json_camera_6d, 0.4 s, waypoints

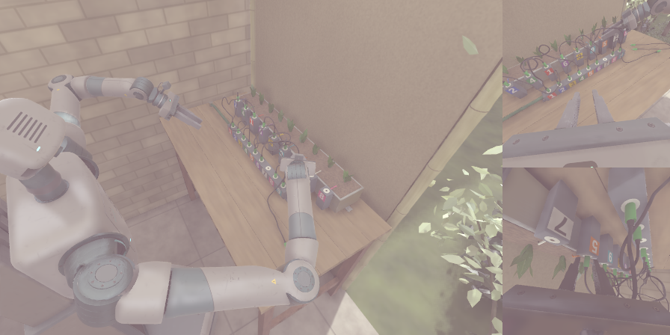R 203 -40 1086, 19 -25 95, -98 -15 16, 30. L -234 -195 1112, 75 44 49, 3 72 -69, 30. Base. Camera 885, -1 -69 -73
{"right": {"position": [0.203, -0.040, 1.086], "rotation": [-0.102, 0.957, 0.271, -0.976, -0.149, 0.158], "gripper": 0.030}, "left": {"position": [-0.234, -0.195, 1.112], "rotation": [0.660, -0.532, -0.531, 0.026, 0.722, -0.691], "gripper": 0.030}, "base": [0.000, 0.000, 0.000]}

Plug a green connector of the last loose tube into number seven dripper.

{"right": {"position": [0.190, 0.009, 0.976], "rotation": [-0.117, 0.977, 0.180, -0.977, -0.145, 0.153], "gripper": 0.030}, "left": {"position": [-0.236, -0.195, 1.111], "rotation": [0.659, -0.531, -0.532, 0.026, 0.724, -0.690], "gripper": 0.030}, "base": [0.000, 0.000, 0.000]}
